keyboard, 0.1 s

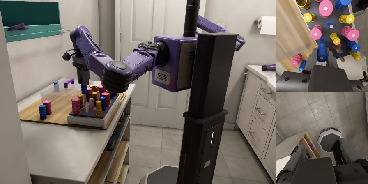R 383 204 1519, 0 100 0, 94 0 -35, 94. L -245 298 924, 0 100 0, 74 0 -67, 28. Camera 1266, 1 34 94, 100 -4 0

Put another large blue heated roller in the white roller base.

L> f8 x8
